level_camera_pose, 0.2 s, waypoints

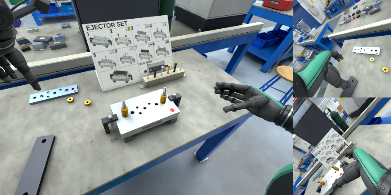R 245 289 283, -96 19 18, 21 13 97, 96, tips 15 -12 123, 21 106 124, 4 106 125, -13 107 122, -28 104 102. L -326 247 279, 0 100 -1, 94 0 -35, 81, tips 14 1 124, 24 -94 125, 6 -94 125, -10 -41 66, -22 -39 59. Base. Head -15 39. Camera 479, 3 73 68, 100 -4 0
R561572321404519518521513597096t500500500i500500500m500500500r500500500l500500500 L419562320500600499594500465081t500500500i500500500m500500500r500500500l500500500 B500500500 E500500

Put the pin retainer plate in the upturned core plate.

R561572320404519519521513597096 L419562319500600500594500465081r500499499l500499500 B494542596 E500499
